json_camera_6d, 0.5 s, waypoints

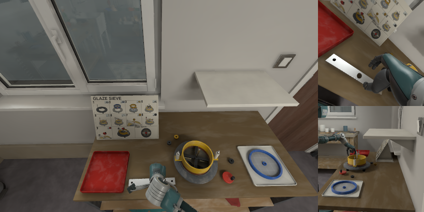R -22 369 702, 1 71 71, -6 -71 71, 50, tips 15 14 124, 24 79 125, 6 79 125, -10 41 62, -21 40 56. Base. Camera 821, 0 -71 -71
{"arm": {"position": [-0.022, 0.369, 0.702], "rotation": [-0.998, 0.048, -0.032, -0.056, -0.706, 0.706], "gripper": 0.050, "thumb": [0.015, 0.014, 0.124], "index": [0.024, 0.079, 0.125], "middle": [0.006, 0.079, 0.125], "ring": [-0.010, 0.041, 0.062], "little": [-0.021, 0.040, 0.056]}, "base": [0.000, 0.000, 0.000]}

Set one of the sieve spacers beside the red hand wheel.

{"arm": {"position": [0.033, 0.327, 0.684], "rotation": [-0.998, 0.050, -0.031, -0.057, -0.704, 0.708], "gripper": 0.051, "thumb": [0.016, 0.014, 0.124], "index": [0.023, 0.079, 0.125], "middle": [0.006, 0.079, 0.125], "ring": [-0.010, 0.041, 0.066], "little": [-0.021, 0.040, 0.058]}, "base": [0.000, 0.000, 0.000]}
